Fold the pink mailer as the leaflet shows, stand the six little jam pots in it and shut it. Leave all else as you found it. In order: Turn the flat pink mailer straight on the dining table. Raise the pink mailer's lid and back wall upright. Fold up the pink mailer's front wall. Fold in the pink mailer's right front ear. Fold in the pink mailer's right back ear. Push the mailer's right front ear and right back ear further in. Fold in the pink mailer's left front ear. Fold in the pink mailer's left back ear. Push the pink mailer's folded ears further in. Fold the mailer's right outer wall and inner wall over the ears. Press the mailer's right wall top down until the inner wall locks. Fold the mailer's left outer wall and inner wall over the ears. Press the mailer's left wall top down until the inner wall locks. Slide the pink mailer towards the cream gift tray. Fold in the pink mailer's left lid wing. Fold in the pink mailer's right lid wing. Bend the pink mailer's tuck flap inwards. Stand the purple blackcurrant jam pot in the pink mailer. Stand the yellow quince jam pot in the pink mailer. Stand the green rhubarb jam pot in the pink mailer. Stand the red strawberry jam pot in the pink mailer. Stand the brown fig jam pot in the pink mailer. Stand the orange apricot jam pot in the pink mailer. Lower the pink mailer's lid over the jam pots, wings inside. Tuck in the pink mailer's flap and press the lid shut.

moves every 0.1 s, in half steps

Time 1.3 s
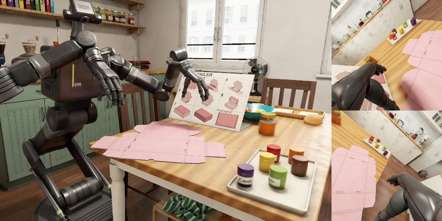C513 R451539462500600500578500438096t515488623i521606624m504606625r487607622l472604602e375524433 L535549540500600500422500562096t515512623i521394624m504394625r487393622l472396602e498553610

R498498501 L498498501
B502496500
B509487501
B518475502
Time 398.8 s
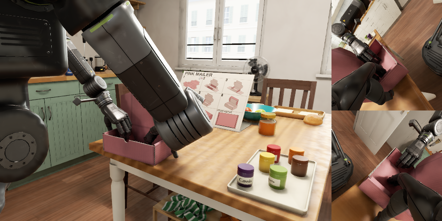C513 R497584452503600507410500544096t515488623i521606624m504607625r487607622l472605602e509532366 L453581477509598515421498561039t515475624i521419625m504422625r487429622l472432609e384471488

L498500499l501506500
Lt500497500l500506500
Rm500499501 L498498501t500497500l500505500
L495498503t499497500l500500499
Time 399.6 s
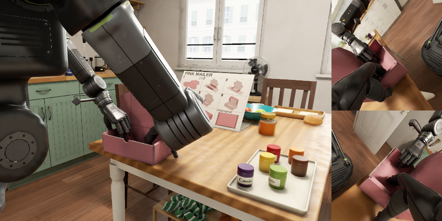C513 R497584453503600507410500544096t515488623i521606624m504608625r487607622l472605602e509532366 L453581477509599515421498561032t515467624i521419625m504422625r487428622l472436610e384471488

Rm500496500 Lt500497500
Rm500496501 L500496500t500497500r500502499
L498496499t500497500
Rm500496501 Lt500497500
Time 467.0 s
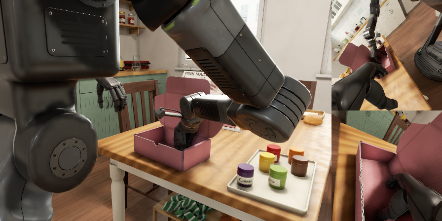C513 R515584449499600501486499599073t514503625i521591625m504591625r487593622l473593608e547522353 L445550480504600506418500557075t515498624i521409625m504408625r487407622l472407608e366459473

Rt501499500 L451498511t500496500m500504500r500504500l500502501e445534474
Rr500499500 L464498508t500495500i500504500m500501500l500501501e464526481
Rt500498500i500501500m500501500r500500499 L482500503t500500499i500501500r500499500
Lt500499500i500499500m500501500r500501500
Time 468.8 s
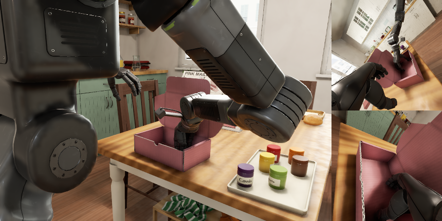C513 R515584449499600500486499599076t515501625i521592625m504592625r487593621l472594608e548522352 L465538484541591504416537540071t515496624i521411625m504410625r488410622l472408608e360469470

L573450536492464462500
L564454546491460466500
L551460554490456470500
L538470561488452476500
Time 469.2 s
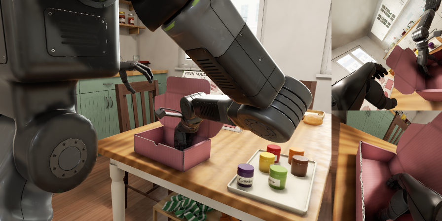C513 R515584449499600500486499599076t515501625i521592625m504592625r487593621l472594608e548522352 L477529494558581512419556515071t515496624i521411625m504410625r487410622l472408608e362476471

L525482566484450483500e500542494
L510496565480448490500e502540494
L497510562476450495500e498540491
L485526552472454502500e497542489
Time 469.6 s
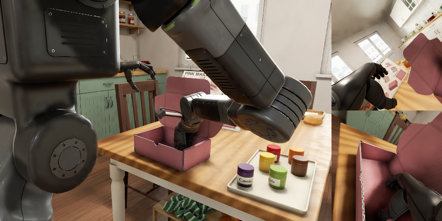C513 R515584449499600501486499599076t515501625i521592625m504592625r487593621l472594608e548522352 L479530507557580519423560479071t515496624i521411625m504410625r487410622l472408608e362483470

L474538540467458507500e494546484
R501500498 L465550525463464514500e491546481
L460556509458470515500e490546478
L459556492458478517500e488542478
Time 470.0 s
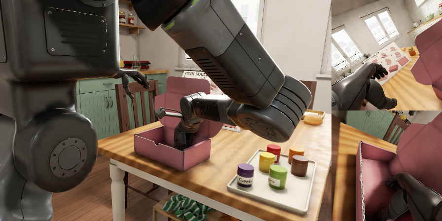C513 R515584449499600501486499599076t515501625i521592625m503592625r487593621l472594608e547522352 L471540511546588510427544448071t515496624i521411625m504410625r487410622l472408608e361492467

L459554477456486514500e486536477
Rm501500501 L460548465456492514500e486532477
L462540458455496510500e486530477
L466530453458502507500e486528477
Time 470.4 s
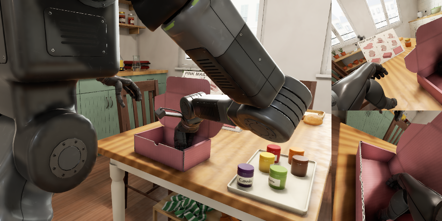C513 R515584449499600501486499599076t515501625i521592625m504592625r487593621l472594608e548522352 L463550504539591485427520435071t515496624i521411625m504410625r487410622l472408608e358498462

L468520451462506503500e486524477
L473512450466508501500e487520480
L476506453469508499500e487516480
L481500457473508498500e489514482
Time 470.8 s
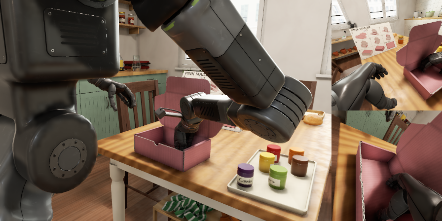C513 R515584449499600501486499599076t515501625i521592625m504592626r487593621l472594608e548522352 L458552494537585463424505436071t515496624i521411625m504410625r487410622l472408608e355502458

L483494466478508496500e492512485
L488494471483508495500e493510488
Rm500501500 L490494478487506496500e495508490
L494494484490504497500
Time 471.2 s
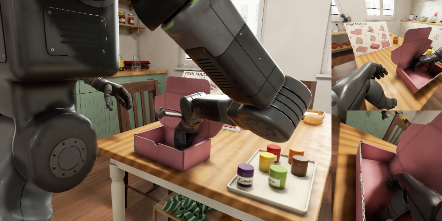C513 R515584449499600501486499599076t515501625i521592625m504592625r487593621l472594608e548522352 L455551489537580452421501439071t515496624i521411625m504410625r487410622l472408608e353504455

hold
hold
hold
R500502500m501500500 L521502506499496498500
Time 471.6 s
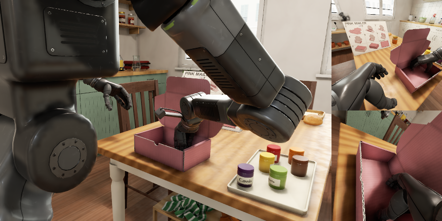C513 R515584449499600501486499599076t515501625i521592625m504593625r487593621l472594608e548522352 L455551488537579451421500439071t515496624i521411625m504410625r487410622l472408608e353504455

L544506513495492496500
R498504499 L573512521493486494500
R498506499 L586514525492482493500
R498508499m500501500 L594516528492480491500
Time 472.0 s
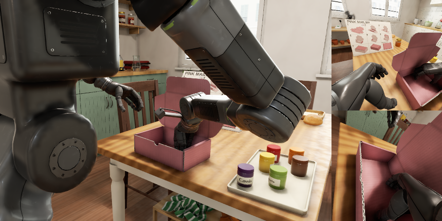C513 R515584449500600501486499599077t514500624i521592625m504592625r487593621l472594608e547522353 L469553492545574451427500432071t515496624i521411625m504410625r487410622l472408608e362512457

R498510499 L591514523492480491500
L579510500493486494500
Rt501502500 L561504478497492497500
R499508498m501503501l500502499 L529500458
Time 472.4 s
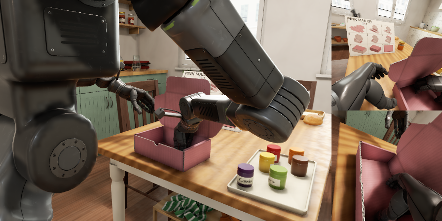C513 R515584449500600501486499599077t514499624i521592625m504591624r487593621l473593608e547522353 L483555492552571452432500426071t515496624i521411625m504410625r487410622l472408608e374518458

Rt502503500 L500496452
Rm501504501 L475498449
Rt502504500l499502499 L472498448
Rt502504501m500505501l499502499 L482498449i500503500
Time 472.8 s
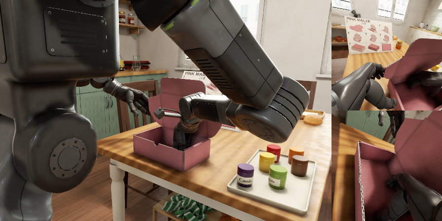C513 R514584449500600501486499599076t515500624i521592625m505591625r487593621l474592608e547522353 L479555483552571453433500426072t515496624i521408625m503410625r487410622l472408608e368517455

Rt502504501 L496496451m501501500
Rm499505501l498503499 L502498465
Rt502504501m499505501r500500501 Li500504501
Rm499506501l498504499 Li501505501
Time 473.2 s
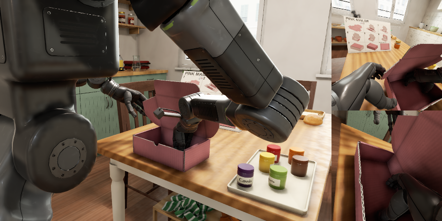C513 R514584449500600501486499599076t514501624i521592625m504591625r488593622l474591608e547522353 L479555478552571453433500426072t515496624i520408625m504410625r487410622l472408608e364517454

Rl497505498 Lm501502500
Li501506500
Rt503503500 Lm500502500
Rl497504499 Li502506500
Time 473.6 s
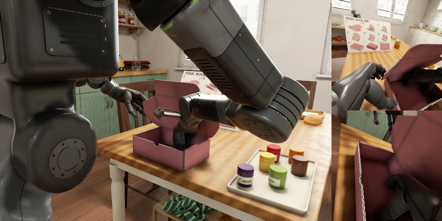C513 R514584449500600501486499599076t514502624i521592625m504593625r488593622l474592608e547522353 L479555478552571453433500426071t515496624i520410625m504411625r487410622l472408608e365517454

Rm500504501 Li502506501
hold
Rl496506498
Rm500503501 L495500490500498500500m499500500
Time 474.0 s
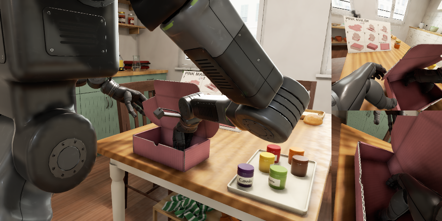C513 R514584449499600501486499599076t515502624i521592625m504593625r488593622l474592608e547522353 L479555478552571453433500426070t515496624i521410626m504411625r487410622l472408608e365517454

Rl496507497 L485502481500494500500m500499500
Rl495507497 L489502472500492500500
Rt504502501 L506500466500490500500i501507500
L523498465500490500500
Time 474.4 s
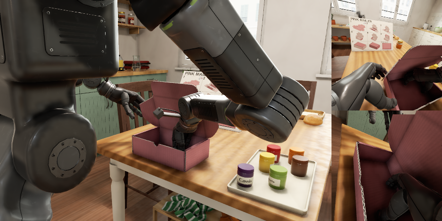C513 R513584449499600501485499599076t514502625i521592625m504593625r488593622l474593608e547522353 L477555473555571457438500421071t515496624i521409625m504410625r487410622l472408608e361518451

Rl494506497 L531498465500488500500
Rt504501500 L526500474
Rm500502501l494507497 Li502507500
Rm500502501l494507497
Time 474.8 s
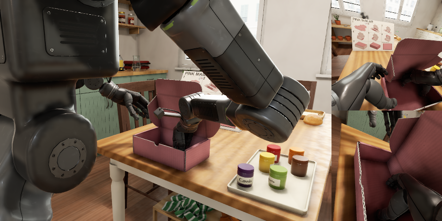C513 R514584449499600501486499599076t516502625i521592625m504594625r488593622l473593608e547522353 L481555470558571460443500418069t515496624i521413625m504410625r487410622l472408608e364523447

hold
Rt502500500l494507497
R504510499m500501501 Li501502501
Rm501501501 L510500493500496500500
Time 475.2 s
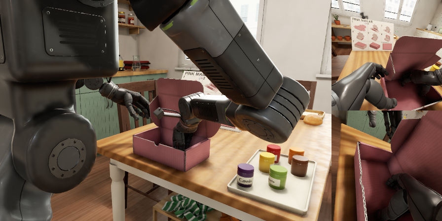C513 R514584449499600501486499599076t516503624i521592625m503594626r488593622l473594608e547522353 L481555470558571460442500418069t515496624i522414626m504410625r487410622l472408608e364523447

Rt502499500m501500501 L523500484500486500500i500501501
Rl494507496 L536502477498478499500i499500500
L542502477498476501500e545558455
L541500483499476502500i500499500
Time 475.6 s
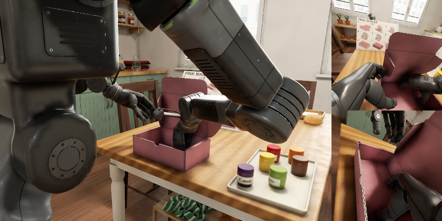C513 R514584449499600501486498599076t516502624i521592625m503594626r488593622l472594608e547522353 L487555466563571468454500411069t515496624i521414626m504410625r487410622l472408608e369531440

Rt501498500m502499500 L539500488500478500500i501498500
L531500493500482500500
L516500496500492500500i501498499
L490500499500504500500
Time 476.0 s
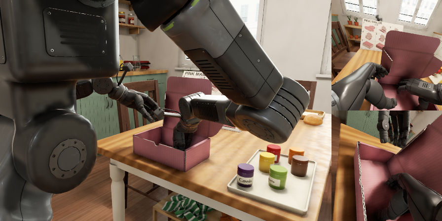C513 R514584449499600501486499599076t516502624i521592625m504593625r488593622l472595607e547522353 L491555465566571474463500407070t515496624i521411625m504410625r487410622l472408608e376538433

Rm501499501l496506497 L463498506500518500500
Rt500498500 L440494512499526502500
L426486518499530502500
Rt499498500l497506497 L427480522500528500500
